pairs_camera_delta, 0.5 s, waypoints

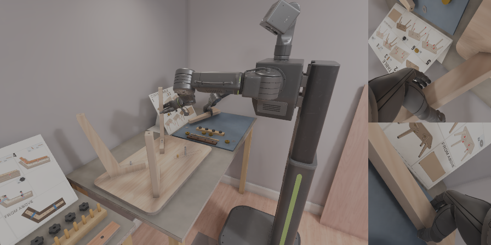R 197 -68 1576, 26 77 58, -69 -27 67, 43, tips 12 10 104, 17 65 105, 4 66 105, -10 66 102, -24 61 92. L -135 -61 1196, -93 38 -3, 5 4 -100, 67, tips 12 1 105, 17 -79 106, 3 -79 105, -11 -79 102, -23 -80 90. Base. Camera 605, -1 -92 -39

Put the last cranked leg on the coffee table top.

R: position x=-17 y=-48 z=-110 rotation rx=-14.0 ry=-15.1 rz=+0.5 grip=-15 thumb thumb_x=+1 thumb_y=+32 thumb_z=-8 index index_x=+0 index_y=-18 index_z=-4 middle middle_x=+0 middle_y=-9 middle_z=-2 ring ring_x=+0 ring_y=-6 ring_z=-1 little little_x=+0 little_y=+0 little_z=+0 | L: position x=+55 y=-17 z=-15 rotation rx=+2.4 ry=+1.0 rz=-2.4 grip=+1 thumb thumb_x=+0 thumb_y=+0 thumb_z=+0 index index_x=+0 index_y=+0 index_z=+0 middle middle_x=+0 middle_y=+0 middle_z=+0 ring ring_x=+0 ring_y=+0 ring_z=+0 little little_x=+0 little_y=+0 little_z=+0 | base forward=+0 left=+0 turn_left=+0.0
